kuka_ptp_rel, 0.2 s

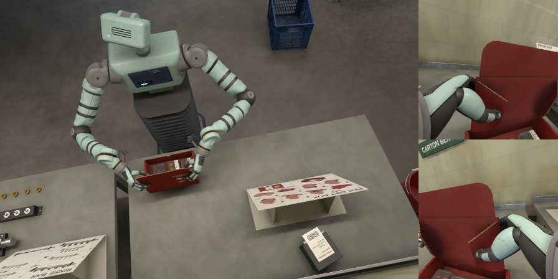R joints 41 42 -26 106 70 -58 85, 564 -87 973, 5 82 -58, 100 -7 -1, 29, tips 11 18 105, 18 60 105, 4 60 105. L joints 46 50 -36 108 64 -49 95, 562 82 970, 7 -81 -58, -100 -10 1, 29, tips 12 -18 105, 18 -60 105, 3 -60 105. Torso joints 233. Base. Camera 974 226 2096, -44 -1 -90, 16 98 -9

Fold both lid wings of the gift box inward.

R: GRIP(27.4)
L: GRIP(28.4)
L: SET_thumb({thumb_x 1.1, thumb_y 0.2, thumb_z -0.3})
